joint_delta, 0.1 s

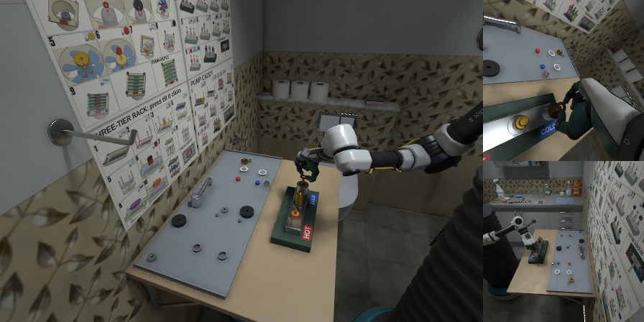R joints -3 25 108 -12 -96 77, 362 -444 120, 0 0 -100, 25 -97 0, 8, tips 17 30 107, 18 63 108, 7 44 67, -10 41 60, -21 40 54. Torso joints 412. Base. Camera 680 184 638, -13 -83 -55, -98 18 -3

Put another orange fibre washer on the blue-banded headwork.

R497502502502501502497t499501499i500497499m500500500r500500500l500500500 B500500500
